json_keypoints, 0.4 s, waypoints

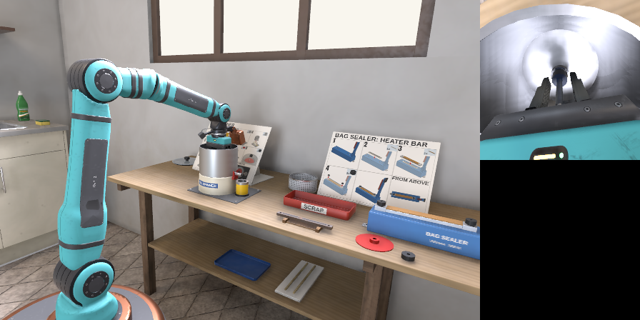R 663 165 122, 0 0 -100, -20 98 0, 38. Base. Camera -78 -969 470, 59 77 -24, 80 -60 2
{"arm": {"points": [663.0, 164.8, 242.3, 668.7, 136.0, 122.3, 656.8, 193.2, 122.2]}, "base": [0.0, 0.0, 0.000]}

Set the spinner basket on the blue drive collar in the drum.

{"arm": {"points": [671.8, 153.7, 370.5, 683.8, 126.1, 250.7, 672.6, 183.5, 250.7]}, "base": [0.2, 0.0, 0.000]}
